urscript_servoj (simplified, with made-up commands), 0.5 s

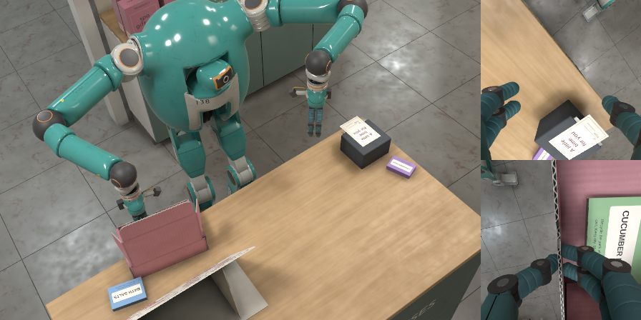R joints 62 82 -53 100 91 -87 35, 443 -392 56, 0 0 -100, 100 -5 0, 0, tips 0 -7 145, 12 7 146, -12 7 146. L joints 94 70 -69 107 102 -93 23, 437 221 166, 0 0 -100, -81 58 0, 92, tips 0 56 145, 12 -54 147, -12 -54 147. Torso joints 481. Base. Camera 1451 -442 1459, -59 23 -77, 45 89 -8
right: servoj([1.0781, 1.4278, -0.9266, 1.7411, 1.5799, -1.5122, 0.6101])
right: rq_move(255)
right: set_thumb([0.000, -0.007, 0.145])
right: set_index([0.012, 0.007, 0.146])
right: set_middle([-0.012, 0.007, 0.146])
left: servoj([1.6356, 1.2215, -1.1980, 1.8703, 1.7801, -1.6303, 0.4007])
left: rq_move(68)
left: set_thumb([0.000, 0.056, 0.145])
left: set_index([0.012, -0.054, 0.147])
left: set_middle([-0.012, -0.054, 0.147])
set_torso([0.481])
set_base([0.000, 0.000, 0.0000])

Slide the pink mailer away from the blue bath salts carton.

right: servoj([1.1116, 1.4036, -0.9635, 1.7433, 1.5781, -1.5114, 0.6406])
right: set_thumb([0.000, 0.013, 0.133])
right: set_index([0.012, -0.010, 0.138])
right: set_middle([-0.012, -0.009, 0.138])
left: servoj([1.6294, 1.2177, -1.2018, 1.8651, 1.7782, -1.6272, 0.3966])
left: rq_move(67)
set_torso([0.483])
set_base([0.000, 0.000, 0.0001])
